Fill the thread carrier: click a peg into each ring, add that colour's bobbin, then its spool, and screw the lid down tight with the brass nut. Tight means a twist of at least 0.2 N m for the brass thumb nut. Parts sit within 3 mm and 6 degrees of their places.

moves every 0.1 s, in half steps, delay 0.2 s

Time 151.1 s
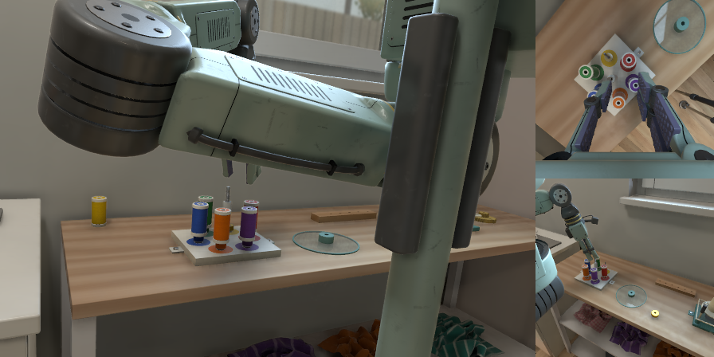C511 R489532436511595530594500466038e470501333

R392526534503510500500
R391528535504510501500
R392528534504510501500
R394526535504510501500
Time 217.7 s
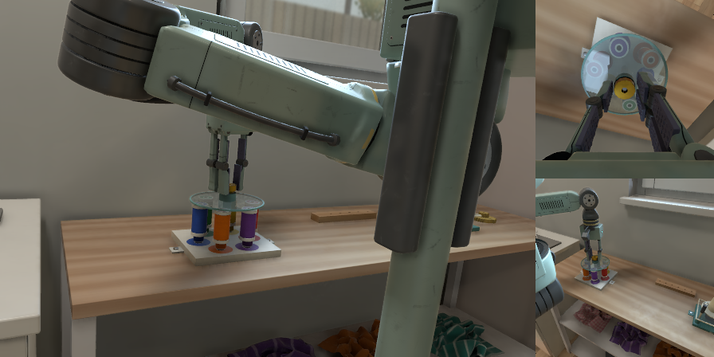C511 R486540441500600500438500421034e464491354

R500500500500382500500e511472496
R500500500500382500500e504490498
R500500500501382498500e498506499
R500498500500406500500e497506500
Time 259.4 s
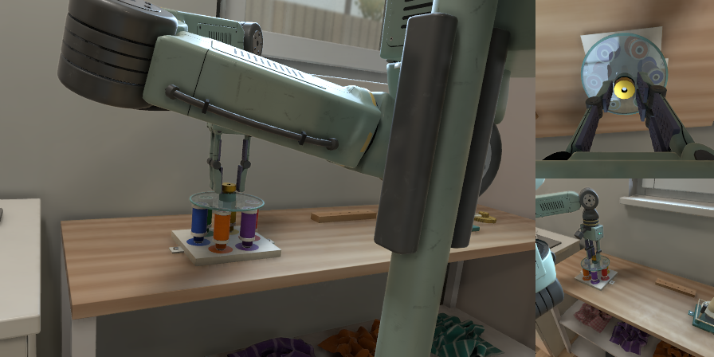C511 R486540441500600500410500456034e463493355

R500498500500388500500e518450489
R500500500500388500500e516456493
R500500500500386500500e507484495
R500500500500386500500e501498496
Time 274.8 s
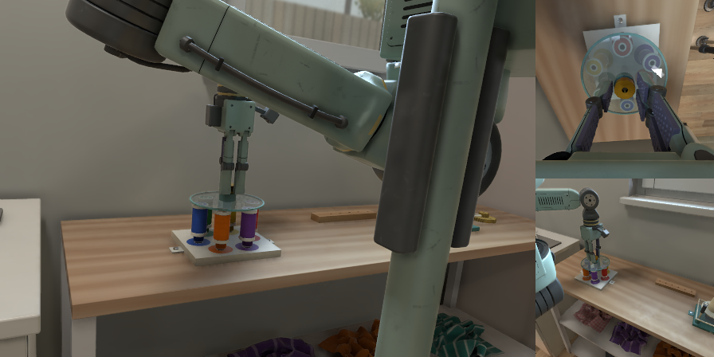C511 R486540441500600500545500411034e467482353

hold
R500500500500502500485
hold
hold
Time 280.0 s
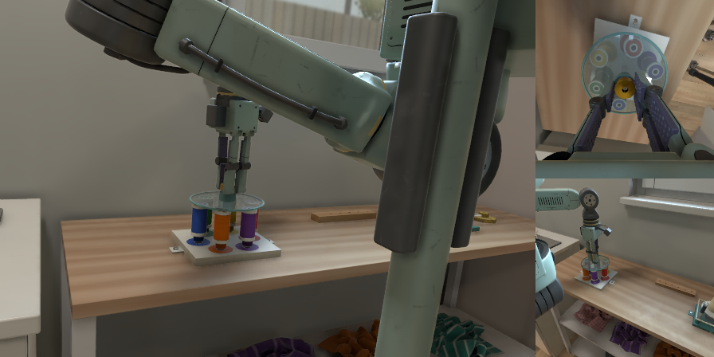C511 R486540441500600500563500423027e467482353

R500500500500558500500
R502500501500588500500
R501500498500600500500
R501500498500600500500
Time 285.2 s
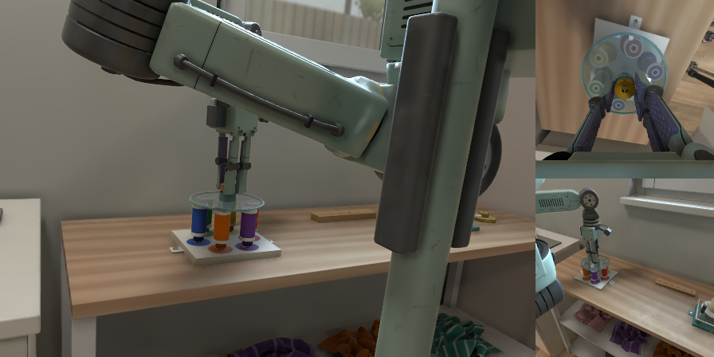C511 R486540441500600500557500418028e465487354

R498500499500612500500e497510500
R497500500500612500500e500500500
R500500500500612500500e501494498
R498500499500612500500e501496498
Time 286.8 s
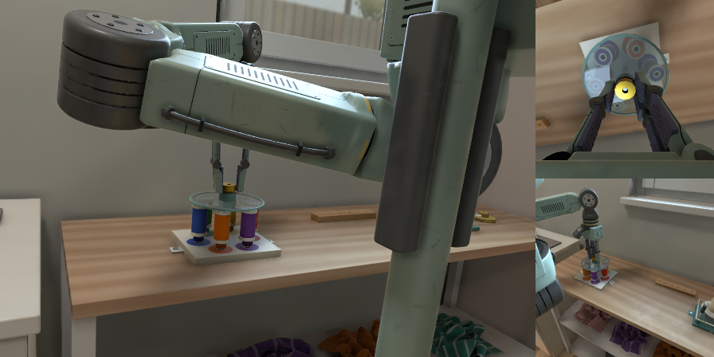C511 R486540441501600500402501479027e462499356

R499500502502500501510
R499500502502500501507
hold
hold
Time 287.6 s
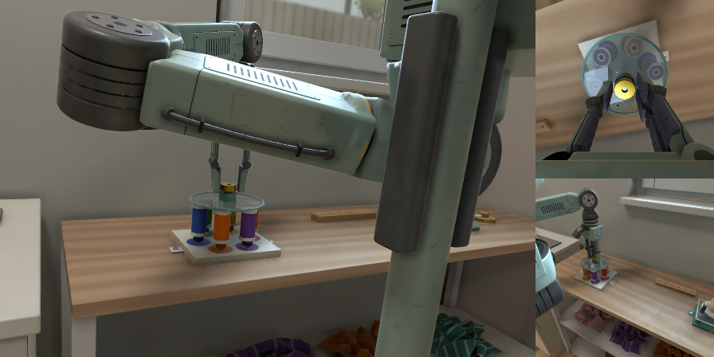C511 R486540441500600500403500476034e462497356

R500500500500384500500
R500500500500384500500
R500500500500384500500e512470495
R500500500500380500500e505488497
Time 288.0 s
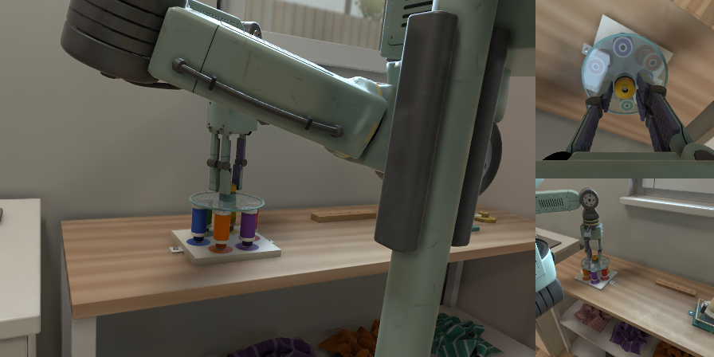C511 R486540441500600500447500415034e466486354

R500500500500382500500e500502500
R500500500500382500500e500502500
R500500500500406500500e496512502
R498500499500450500500
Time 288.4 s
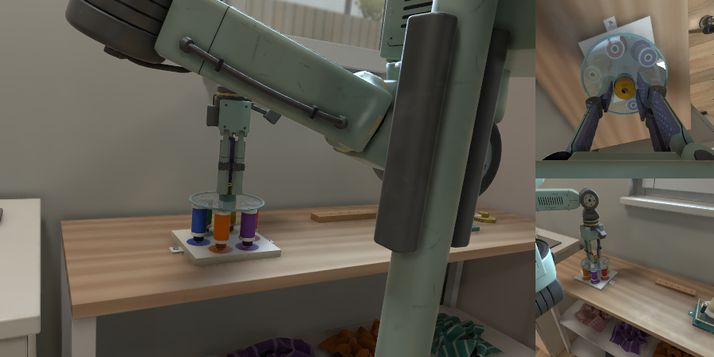C511 R486540441500600500525500403034e467482353

hold
R500500500
R502500501500502500485
hold
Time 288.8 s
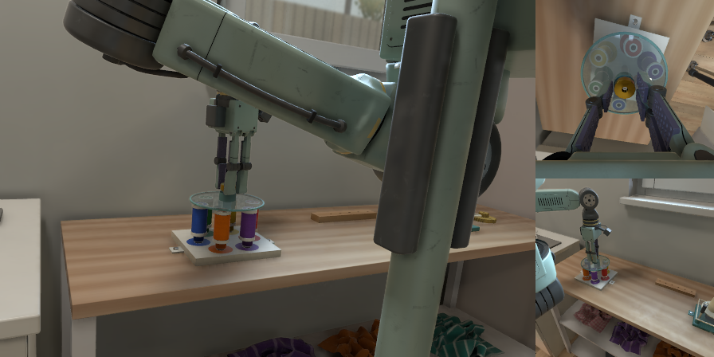C511 R486540441500600500563500423034e467483353

R500500500500500500500
hold
hold
hold
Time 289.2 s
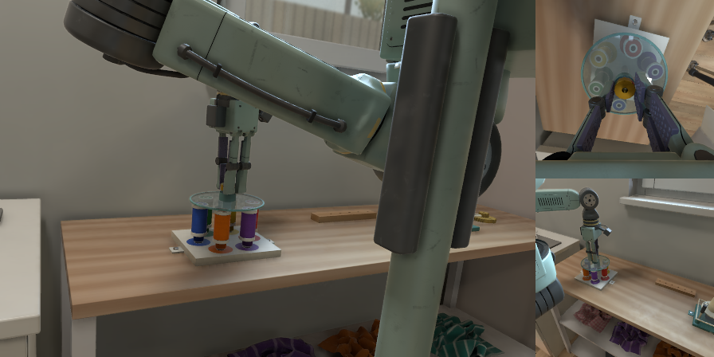C511 R486540441500600500563500422028e467483353

R500500500500522500500
R502500501500558500500
R502500501500588500500
R501500498500600500500
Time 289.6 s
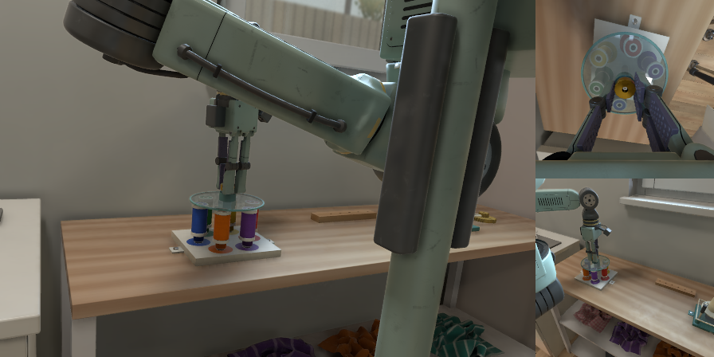C511 R486540441500600500559500420027e466484353

R500500497500602500500
R498500499500602500500
R497500500500602500500e497506503
R501500498500602500500
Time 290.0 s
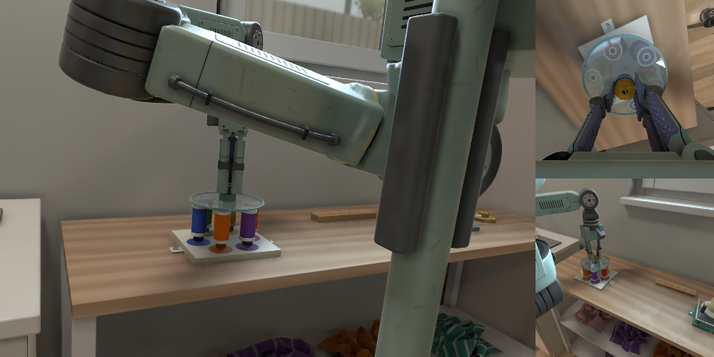C511 R486540441500600500500500400028e464492354

R498500499499600502500e497506503
R497500500499602502500e500498503
R497500503500582500500e503488497
R500500500500544500500
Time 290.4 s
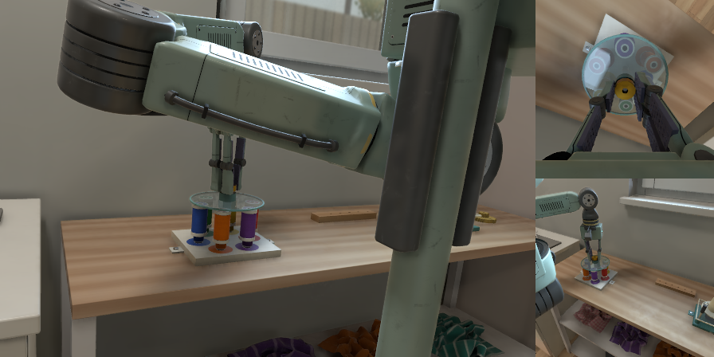C511 R486540441500600500435500424027e463495355

hold
hold
R498500499500536500500
R498500499500564500500
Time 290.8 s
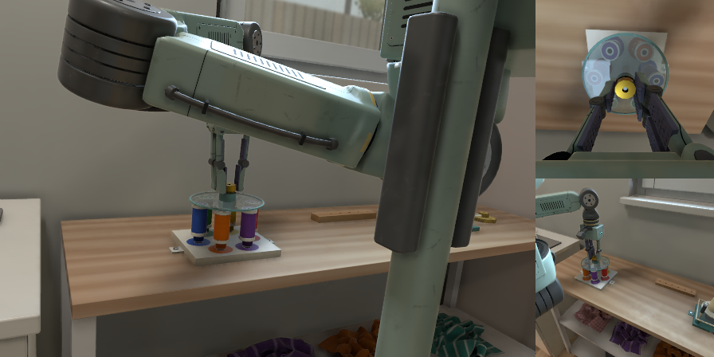C511 R486540441500600500412500452027e463493355

R498500499500554500500
R497500500502524501500
hold
hold
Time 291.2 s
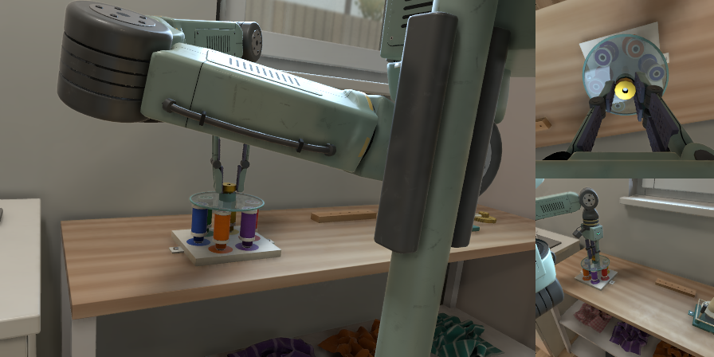C511 R486540441501600500402501480027e462497356

R499500502500534500500
R499500502500564500500
R499500504502552501500
R500500503502524501500
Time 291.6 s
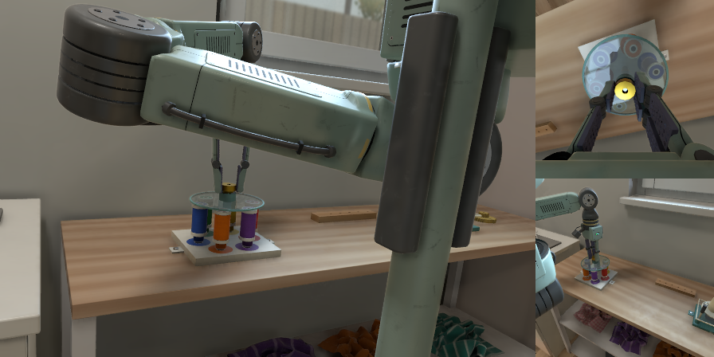C511 R486540441500600500401500490027e462498356

hold
hold
R498500499500500500510
R498500499500500500507
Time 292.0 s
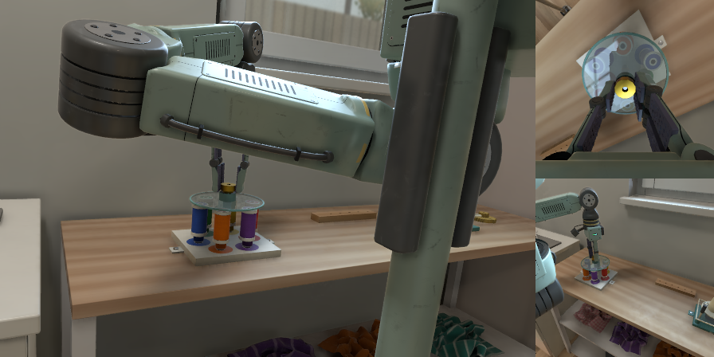C511 R486540441500600500401500513027e462500357

hold
hold
R500500500500492500500
R500500500500456500500
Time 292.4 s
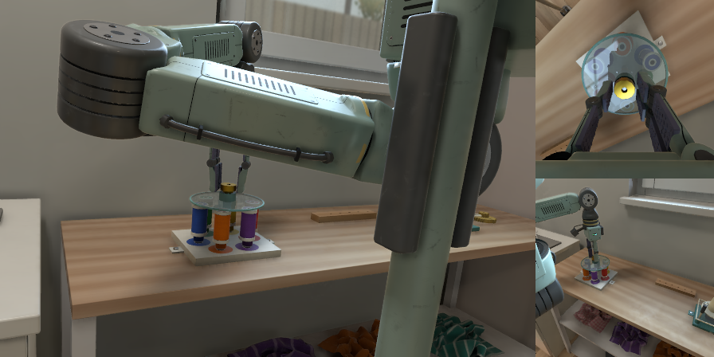C511 R486540441500600501401500513034e462501357

R500500500500416500500e508466491
R500500500498394499500
R500500500498388499500
R500500500500388500500
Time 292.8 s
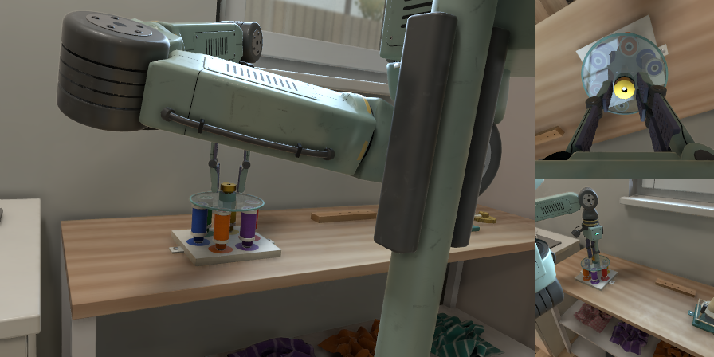C511 R486540441500600501401500484034e462497356

R500500500500388500500
R500500500500388500500e516452490
R500500500500388500500
R500500500500386500500e512470495
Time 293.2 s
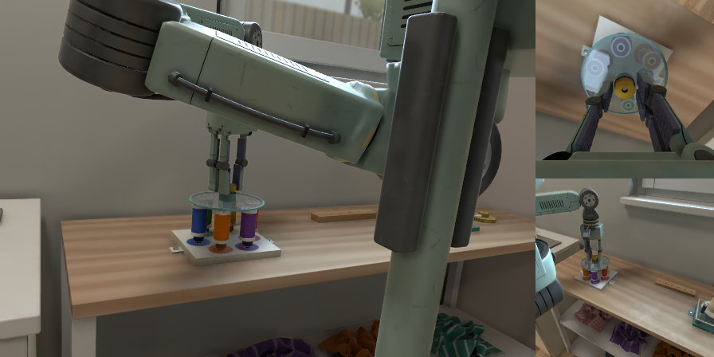C511 R486540441500600500442500418034e465489354

R500500500500388500500e505488497
R500500500500386500500e498504499
R500500500500396500500e498504499
R500500500500430500500
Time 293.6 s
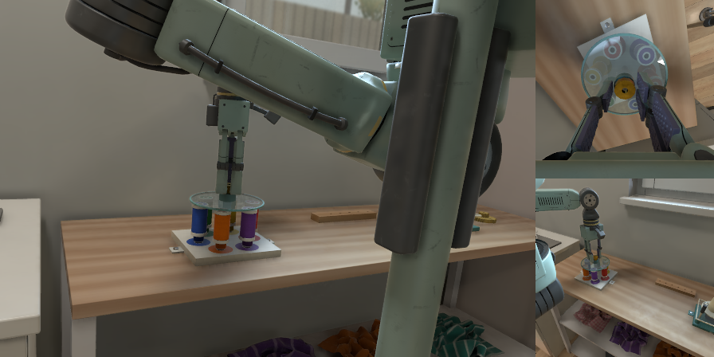C511 R486540441500600500518500402034e467482353

hold
hold
R500500500500500500485
hold
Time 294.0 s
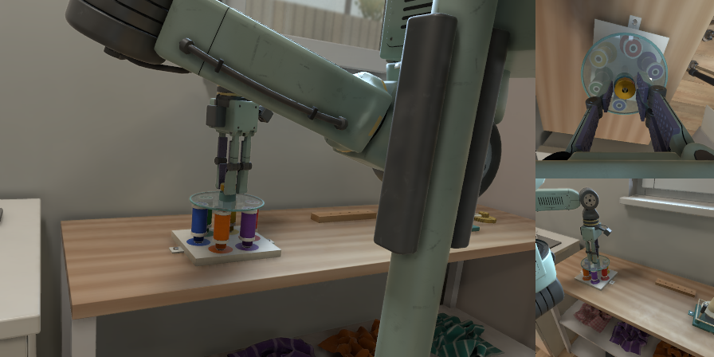C511 R486540441500600500563500422034e467482353

hold
hold
hold
hold
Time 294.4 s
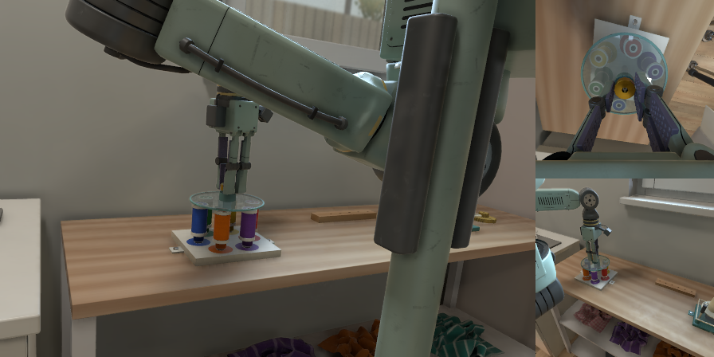C511 R486540441500600500563500422028e467482353

R500500500500508500500
R500500500500540500500
R502500501500576500500
R503500500500596500500
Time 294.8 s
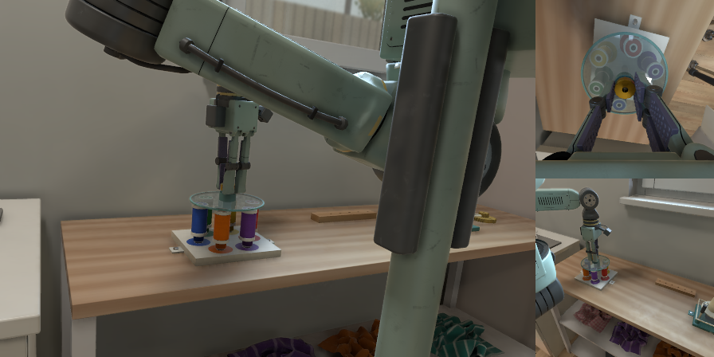C511 R486540441500600500562500421027e467482353

R501500498500600500500
R498500499500600500500
R497500500500600500500
R499500502500604500500e497508503
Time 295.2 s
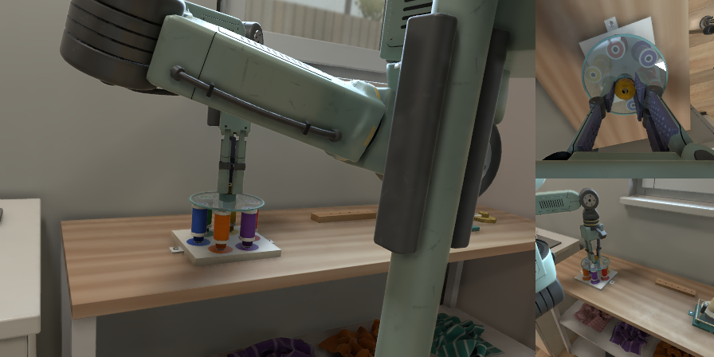C511 R487540441500600500507500400027e464490354

R501500498500600500500e500500500
R498500499500600500500e500500500
R497500500500596500500e501494498
R499500502500562500500
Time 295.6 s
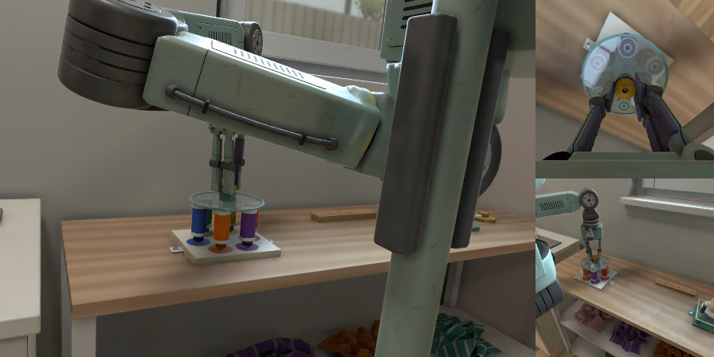C511 R486540441500600500442500419028e463493355

hold
R498500499499506502500
hold
hold
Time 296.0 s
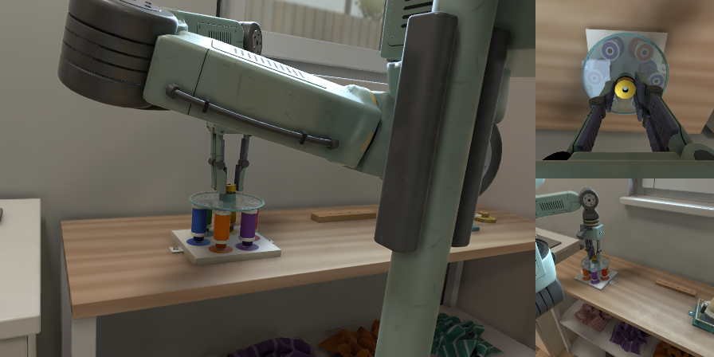C511 R486540441500600500412500452027e463493355

R498500499500534500500e498506499
R498500499500564500500
R498500499500552500500
R497500500500522500500
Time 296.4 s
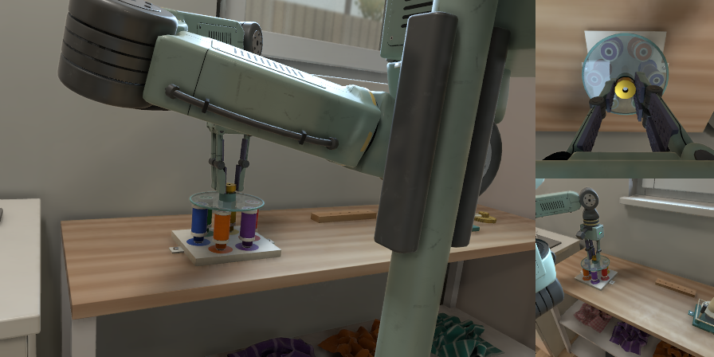C511 R486540441500600500408500460028e463493355

hold
hold
R499500502502500501510
R499500502502500501507
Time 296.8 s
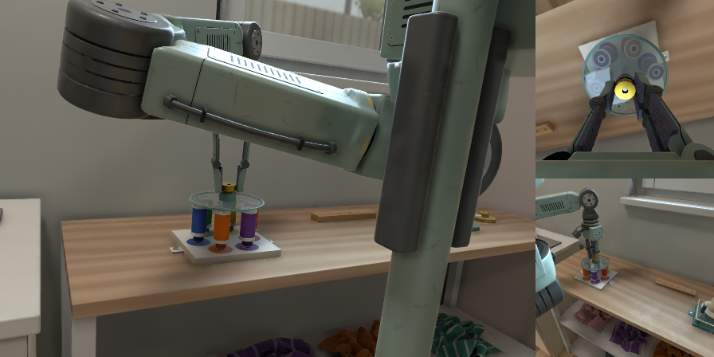C511 R486540441501600500402500483027e463496356

hold
hold
R500500500500492500500
R500500500500460500500
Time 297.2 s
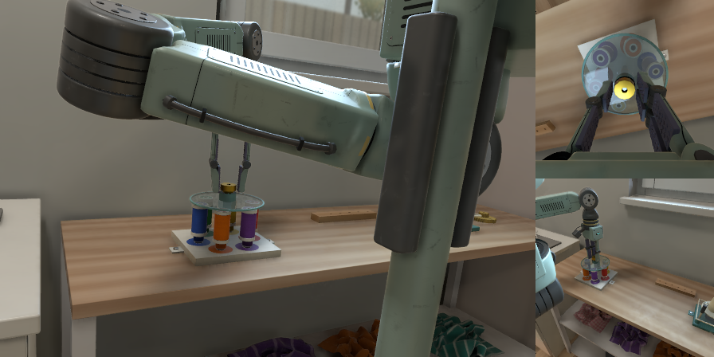C511 R486540441500600500401500483034e463496355

R500500500500426500500
R500500500500406500500
R500500500500400500500
R500500500500400500500
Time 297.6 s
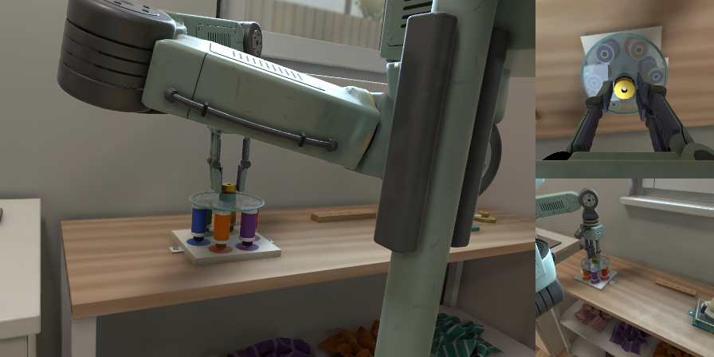C511 R486540441500600500409500458034e463493355

R500500500500400500500e516454493
R500500500500402500500
R500498500500402500500e508478497
R500500500500400500500e501496498
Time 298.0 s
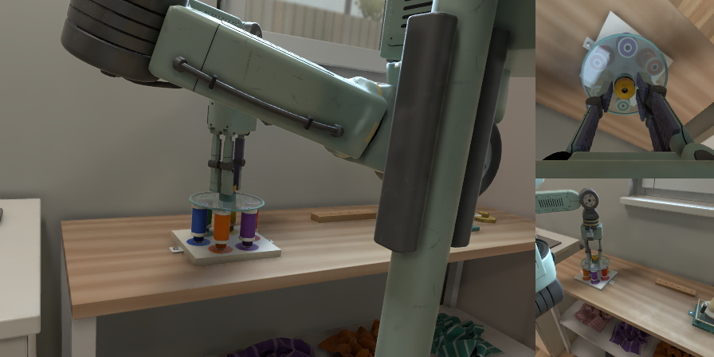C511 R486540441500600500458500409034e466485353

R500500500500400500500e497508500
R500500500500402500500e498506499
R500500500500408500500
R500500500500440500500
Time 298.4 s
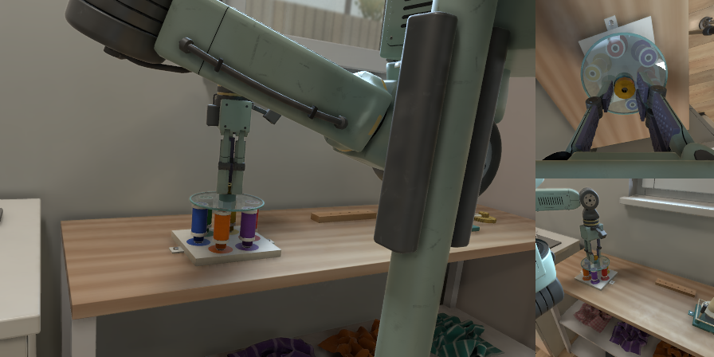C511 R486540441500600500526500403034e467482353

R500500500500476500500
hold
R500500500500500500485
hold
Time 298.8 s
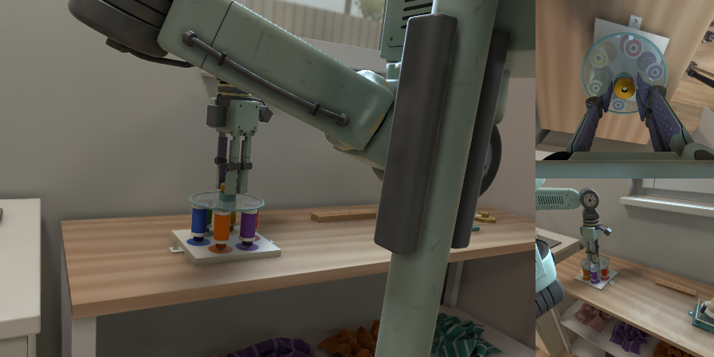C511 R486540441500600500565500424034e468480353

hold
hold
R500500500
hold
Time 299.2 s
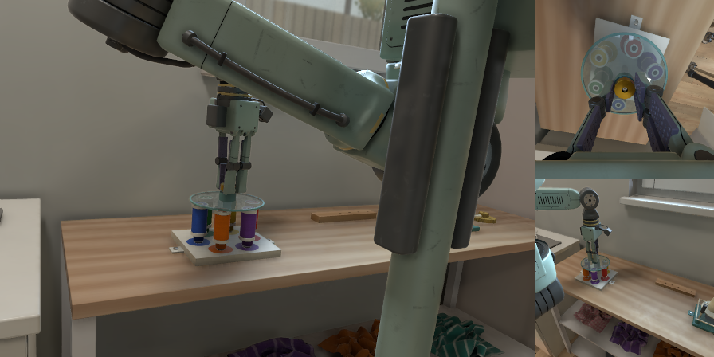C511 R486540441500600500565500424028e468480353

R500500500500508500500
R500500500500540500500
R502500501500576500500
R503500500500596500500
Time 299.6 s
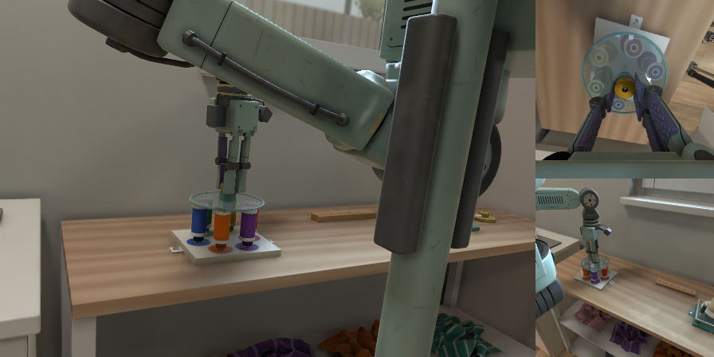C511 R486540441500600500564500423027e468481353

R501500498500600500500
R498500499500600500500
R497500500498602499500
R499502502500602500500
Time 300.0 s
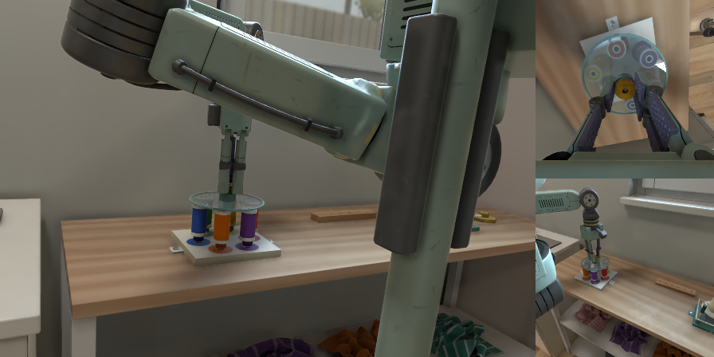C511 R487540441500600500510500401027e465488354

R501502498500602500500e499504502
R498500499500600500500e501494496
R497500500500594500500
R499500502500560500500
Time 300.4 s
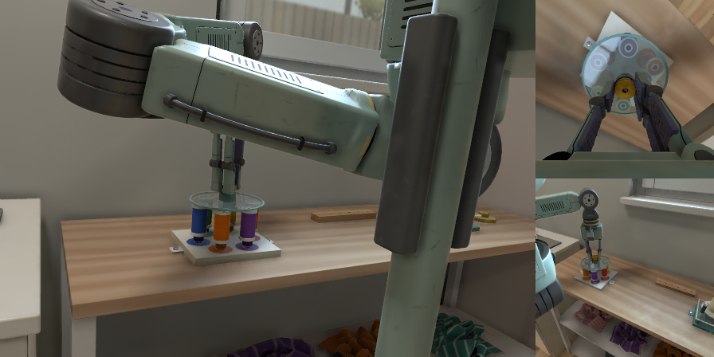C511 R486540441500600500443500418028e463495355

R500500500500528500500
R498500499
R498500499
R498500499500506500500e503492497
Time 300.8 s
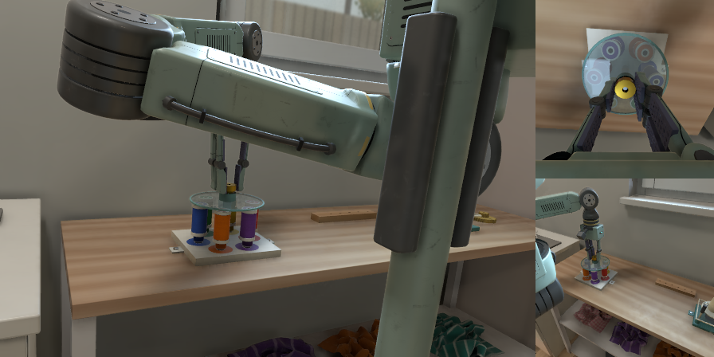C511 R486540441500600500413500450027e463496356

R498500499500536500500e506476492
R498500499500562500500
R498500499499552502500
hold
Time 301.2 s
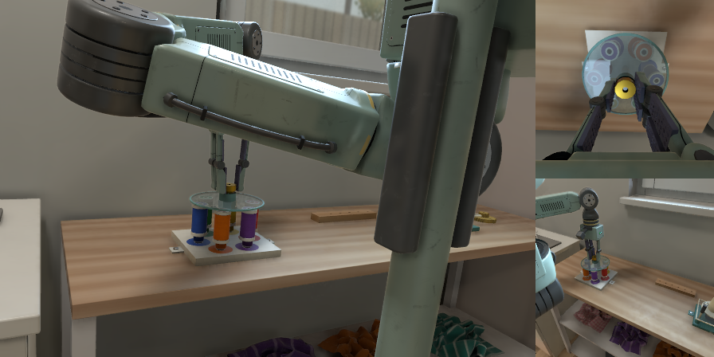C511 R486540441501600500409501458028e463494355

hold
hold
R499500502502500501510
R499500502502500501507
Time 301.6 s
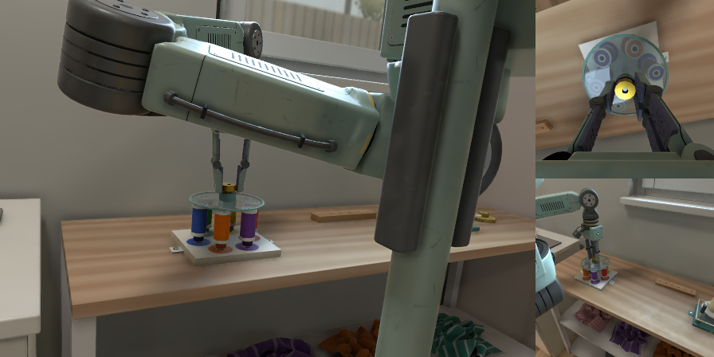C511 R486540441500600499402500480027e463495355

hold
hold
R500500500500476500500
R500500500500432500500e509468492
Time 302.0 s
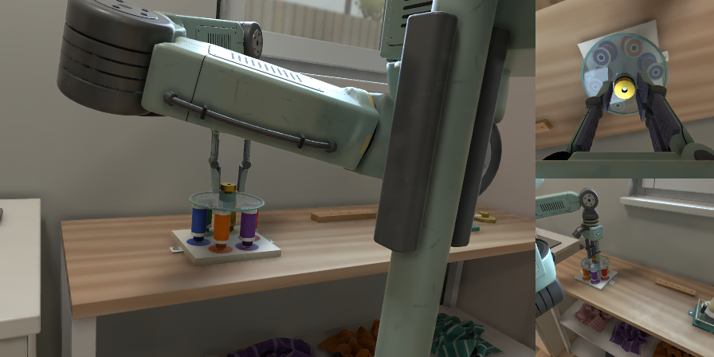C511 R486540441500600500402500480034e463495355

R500500500500398500500
R500500500500386500500
R500500500500384500500
R500500500500384500500
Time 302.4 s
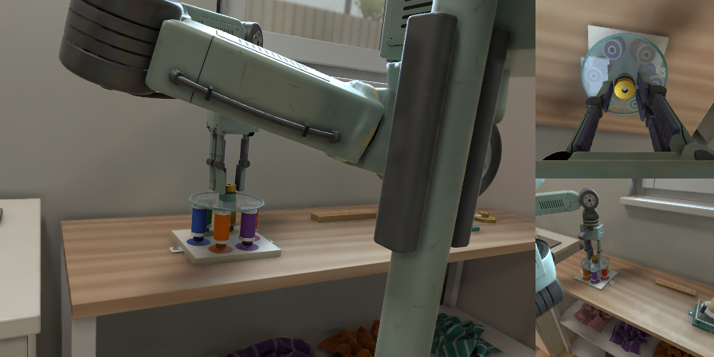C511 R486540441500600500424500436034e464490354

R500498500500386500500e507482495
R500500500501386498500e505490494
R500500500501384498500e498506499
R500500500500384500500e501496498
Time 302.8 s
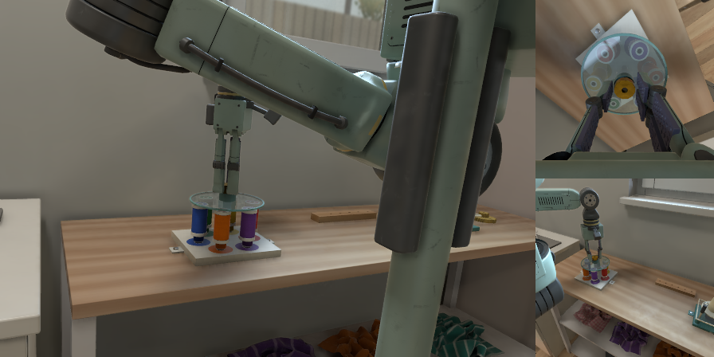C511 R486540441500600500494500400034e467482353

R500500500500386500500e499506502
R498500499500386500500e503496500
R500500500500408500500e500500500
R500500500500452500500
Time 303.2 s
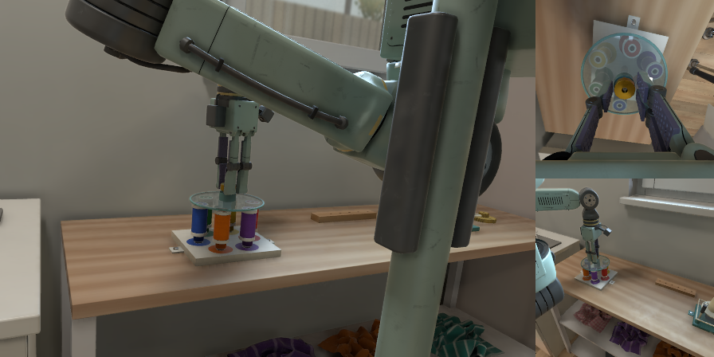C511 R486540441500600500569500427034e467482353

hold
hold
R500500500500500500485
hold
hold
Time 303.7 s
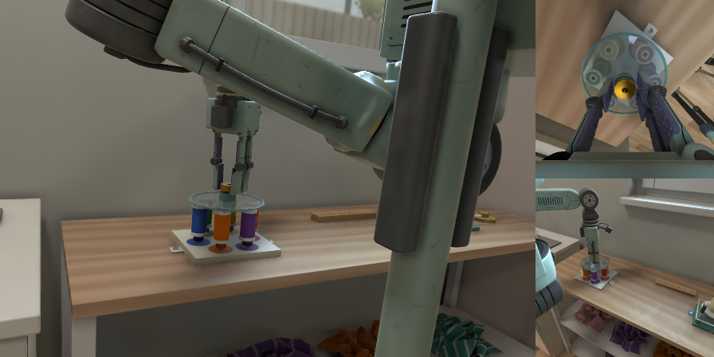C511 R486540441500600500588500452034e467482353

hold
hold
hold
R500500500500522500500
